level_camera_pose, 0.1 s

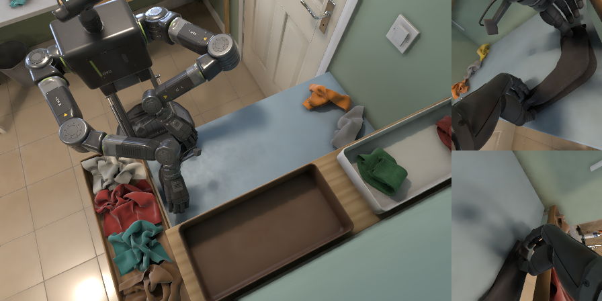R -202 1016 238, -27 95 -15, 45 -2 -89, 34, tips 15 22 124, 21 71 125, 4 72 125, -12 72 122, -28 74 110. L -199 1021 475, 3 100 -2, -83 4 56, 38, tips 15 -20 124, 21 -73 126, 4 -73 125, -12 -74 122, -27 -75 110. Base. Camera 1043, -3 92 40, 100 3 0
R449754309473595485545498411034t500500500i500500500m500500500r500500500l500500500 L450755369503600498417504556038t500500500i500500500m500500500r500500500l500500500 B500500500

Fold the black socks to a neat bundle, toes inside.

R450752309474595485545498411028t500507499i500498500m500498500r500495500l500495500 L450754369503600498417504556044t500503500i500497500m500497500r500497500l500497500
